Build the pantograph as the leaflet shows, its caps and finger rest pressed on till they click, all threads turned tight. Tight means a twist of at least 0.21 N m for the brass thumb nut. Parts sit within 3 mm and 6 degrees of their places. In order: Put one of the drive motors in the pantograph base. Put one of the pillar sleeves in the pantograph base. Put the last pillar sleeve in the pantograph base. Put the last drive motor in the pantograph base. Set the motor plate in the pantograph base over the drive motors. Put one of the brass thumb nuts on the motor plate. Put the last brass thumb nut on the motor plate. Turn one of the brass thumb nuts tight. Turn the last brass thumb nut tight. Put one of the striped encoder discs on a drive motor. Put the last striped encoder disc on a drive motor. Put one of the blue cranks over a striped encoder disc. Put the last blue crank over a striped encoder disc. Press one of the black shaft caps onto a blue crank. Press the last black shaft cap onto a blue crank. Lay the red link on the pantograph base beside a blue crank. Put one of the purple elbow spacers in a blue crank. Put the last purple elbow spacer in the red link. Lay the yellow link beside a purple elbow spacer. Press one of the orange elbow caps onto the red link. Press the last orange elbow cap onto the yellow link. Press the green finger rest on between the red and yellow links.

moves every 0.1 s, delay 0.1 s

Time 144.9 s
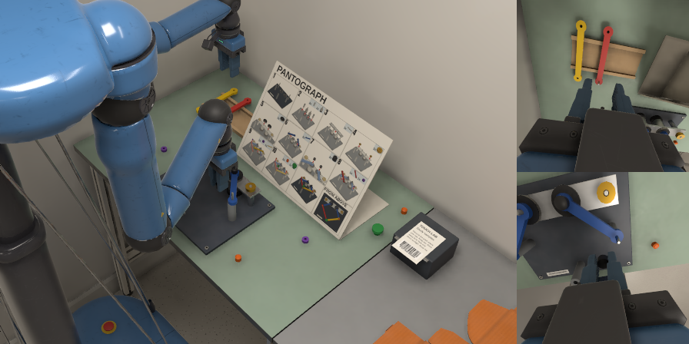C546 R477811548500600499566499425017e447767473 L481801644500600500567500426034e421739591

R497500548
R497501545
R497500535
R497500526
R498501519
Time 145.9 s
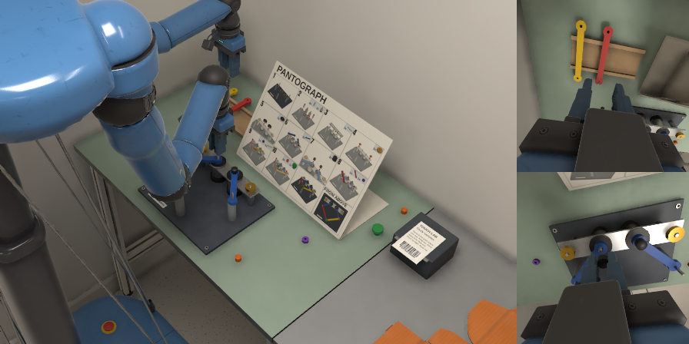C546 R475814574500600499566500425017e453762498 L481801644500600500567500426034e421739591

R500505501
R500502500
hold
hold
R500502499
R500505499
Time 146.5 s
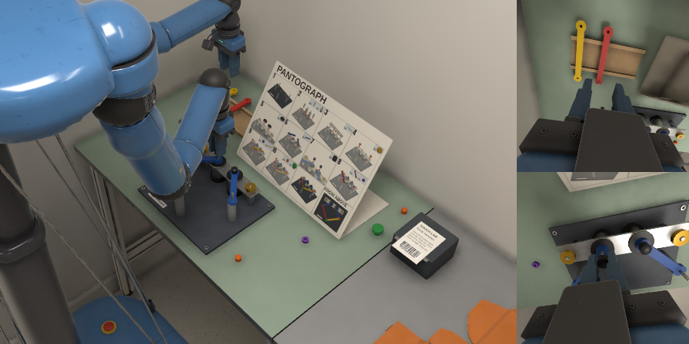C546 R475816575500600500566500425017e453762498 L481801644500600500567500426034e421739591

R500506500
R500505500
R499505500
R499506500
R500507500
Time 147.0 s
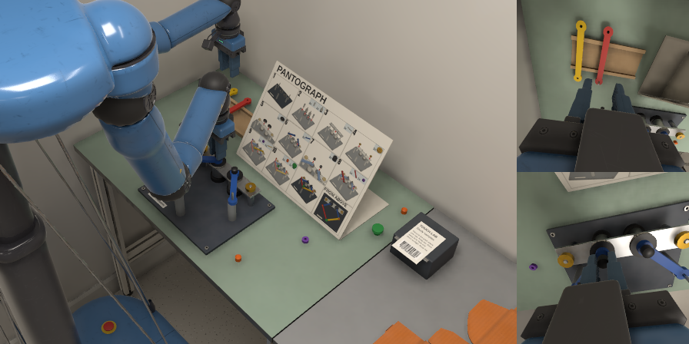C546 R475819575500600500566500425017e453762498 L481801644500600500567500426034e421739591

R500507499
R500506499
R500509499
hold
hold
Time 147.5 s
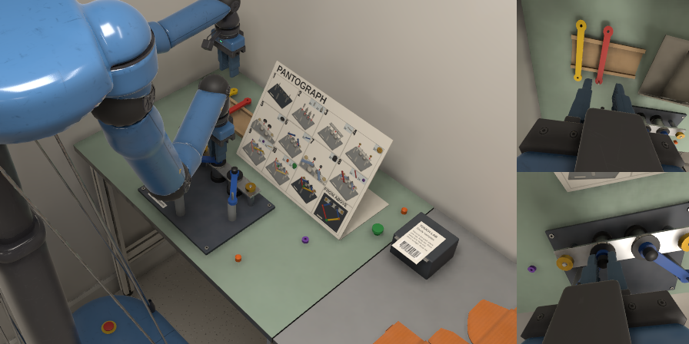C546 R475821575500600500566500425017e453761498 L481801643501600500567500426034e421739591

R500505499
R500502499
R500500499
R500498499
R500497499
